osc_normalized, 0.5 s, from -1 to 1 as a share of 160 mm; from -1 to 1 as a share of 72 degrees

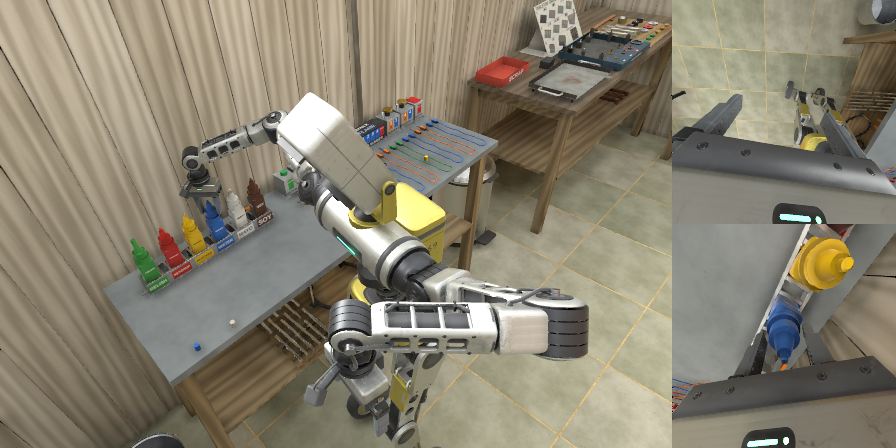R 267 -629 163, 0 0 -100, 77 -63 0, 50. L 303 317 361, 0 0 -100, 0 -100 0, 110. Base. Camera 492 656 1095, -36 -66 -65, -83 54 -9

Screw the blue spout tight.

[0.000, 0.000, 0.000, 0.001, 0.000, 0.198, 0.48, 0.000, 0.000, 0.000, 0.000, 0.000, 0.000, -1.00, 0.000, 0.000, 0.000]
